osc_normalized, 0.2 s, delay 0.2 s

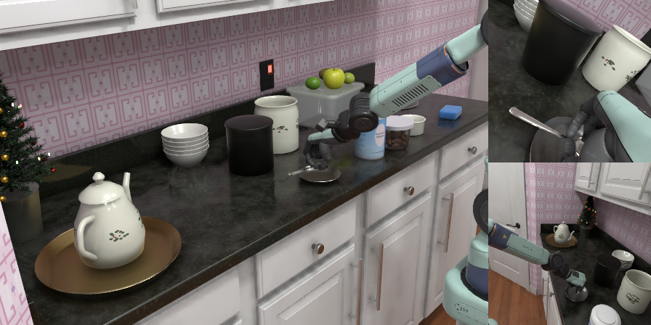R 65 -504 35, 12 -17 -98, -23 -96 14, 0, tips 17 37 106, 19 52 108, 7 44 65, -10 42 58, -22 41 53. Camera 1059 313 583, -62 -69 -38, -73 68 -5

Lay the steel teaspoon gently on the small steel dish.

[0.001, 0.005, -0.010, 0.000, 0.000, 0.000, 1.00, 0.000, 0.000, 0.000, 0.000, 0.000, 0.000, 0.000, 0.000, 0.000, 0.000, 0.000, 0.000, 0.000, 0.000, 0.000]
